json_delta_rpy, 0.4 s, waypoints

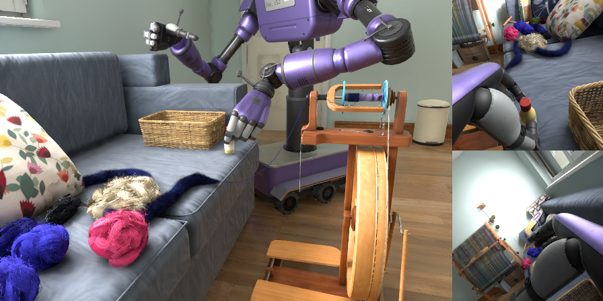R 767 33 959, -17 97 -19, 97 20 13, 168, tips 26 -18 216, 37 182 218, 7 183 219, -22 184 213, -49 181 180. L 699 402 520, 36 -30 -88, -64 -77 0, 18, tips 29 -48 195, 30 -108 198, 11 -76 112, -17 -71 100, -38 -72 91. Camera 1267 1570 885, -41 -86 -29, -90 44 -4

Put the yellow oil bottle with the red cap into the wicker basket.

{"right": {"rotation": {"roll": 0.0, "pitch": -0.1, "yaw": 0.0}, "thumb": {"thumb_x": -0.1, "thumb_y": 0.0, "thumb_z": 0.0}}, "left": {"position": {"x": 0.9, "y": 0.1, "z": 53.0}, "rotation": {"roll": 0.0, "pitch": 0.1, "yaw": 0.0}, "grip": 0.02, "thumb": {"thumb_x": 0.7, "thumb_y": -5.6, "thumb_z": -1.4}, "index": {"index_x": 1.0, "index_y": 6.1, "index_z": -2.3}, "middle": {"middle_x": 0.0, "middle_y": -2.6, "middle_z": -2.7}, "ring": {"ring_x": -1.0, "ring_y": -3.5, "ring_z": -1.7}, "little": {"little_x": 0.1, "little_y": -0.8, "little_z": -2.1}}}
